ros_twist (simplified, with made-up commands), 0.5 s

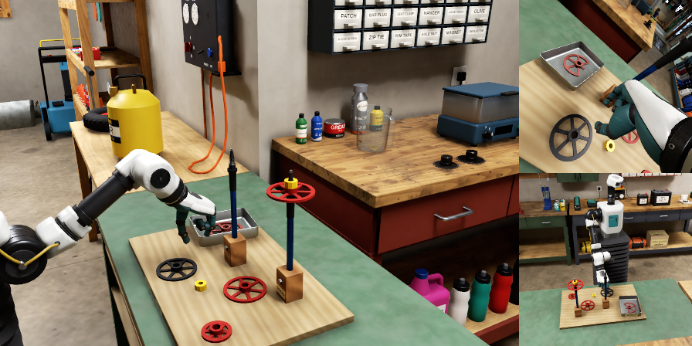R 566 -211 109, 0 8 -100, 100 1 0, 24, tips 15 20 124, 15 74 125, 6 44 74, -10 40 66, -21 39 60. Base. Camera 129 -1136 650, 52 78 -35, 83 -56 -1

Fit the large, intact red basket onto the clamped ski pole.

twist: {linear: {x: 0.051, y: -0.201, z: -0.037}, angular: {x: -0.10, y: 0.00, z: -0.45}}
gripper: {position: 0.025}
thumb: {thumb_x: 0.000, thumb_y: 0.000, thumb_z: 0.000}
index: {index_x: 0.000, index_y: 0.000, index_z: 0.000}
middle: {middle_x: 0.000, middle_y: 0.000, middle_z: 0.000}
ring: {ring_x: 0.000, ring_y: 0.000, ring_z: 0.000}
little: {little_x: 0.000, little_y: 0.000, little_z: 0.000}
cmd_vel: {linear: {x: 0.000, y: 0.000}, angular: {z: 0.000}}
